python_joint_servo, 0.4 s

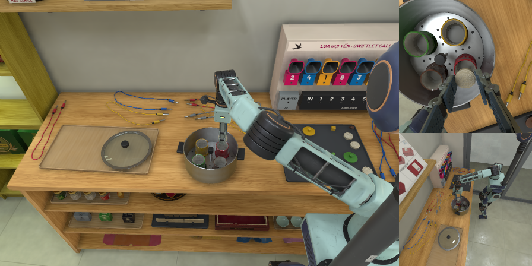R joints -75 64 -63 76 56 72 -71, 478 398 135, 1 0 -100, 99 -15 1, 38. Torso joints 403. Base. Camera -319 443 1006, 68 4 -73, 3 -100 -3
arm.servo_j([-1.306, 1.119, -1.095, 1.331, 0.984, 1.259, -1.239])
arm.gripper.move(0.038)
torso.move(0.403)
base.move(0.000, 0.000, 0.000)

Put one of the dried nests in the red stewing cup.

arm.servo_j([-1.297, 1.166, -1.064, 1.342, 1.020, 1.208, -1.255])
